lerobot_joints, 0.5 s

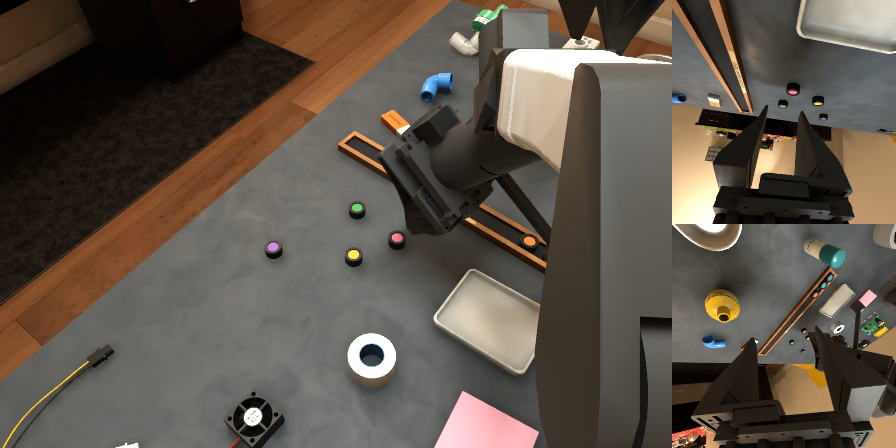R joints 10 -10 100 84 66 -33, 256 -216 182, 2 42 -91, -70 65 28, 75. L joints 57 10 111 34 120 47, 316 14 61, 62 -3 -79, 6 100 1, 40. Camera 139 364 531, 42 -47 -78, -78 -62 -5
{"right_j1.pos": 10.1, "right_j2.pos": -10.0, "right_j3.pos": 100.3, "right_j4.pos": 83.7, "right_j5.pos": 65.8, "right_j6.pos": -32.9, "right_grip.pos": 100, "left_j1.pos": 56.8, "left_j2.pos": 10.2, "left_j3.pos": 111.0, "left_j4.pos": 33.9, "left_j5.pos": 119.9, "left_j6.pos": 46.6, "left_grip.pos": 53}

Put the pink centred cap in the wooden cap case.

{"right_j1.pos": 10.1, "right_j2.pos": -10.0, "right_j3.pos": 100.3, "right_j4.pos": 84.2, "right_j5.pos": 65.7, "right_j6.pos": -33.7, "right_grip.pos": 100, "left_j1.pos": 52.8, "left_j2.pos": 10.0, "left_j3.pos": 113.4, "left_j4.pos": 28.0, "left_j5.pos": 118.2, "left_j6.pos": 40.4, "left_grip.pos": 57}
